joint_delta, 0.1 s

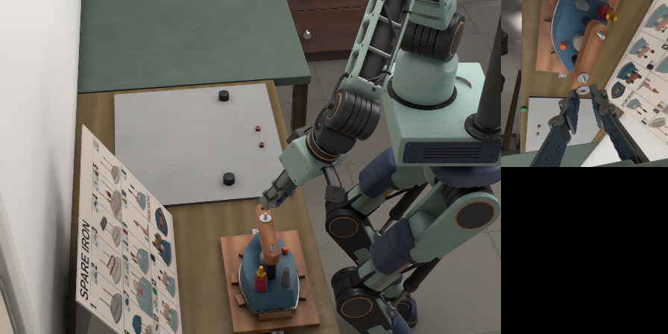R joints -60 26 4 102 -35 61 -45, 361 359 973, 40 -26 -88, 76 64 15, 20. Torso joints 321. Base. Camera 419 1418 1988, -1 -75 -66, -100 1 1

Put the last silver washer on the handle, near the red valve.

R487541520424483551425498 B500500500
